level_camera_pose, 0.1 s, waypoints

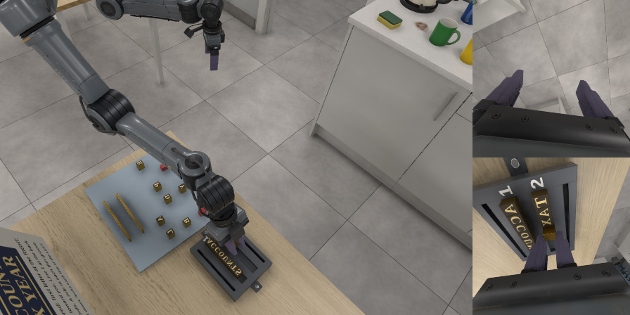R 63 873 352, 29 94 -20, 72 -8 69, 19. L -34 858 1102, 0 100 0, -23 0 97, 94. Base. Camera 932, 6 80 59, 100 -7 0
R516718338529594480572492569019 L491714525500600500477500597094 B500500500

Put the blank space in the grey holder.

R516718338529594480572492569011 B500500501
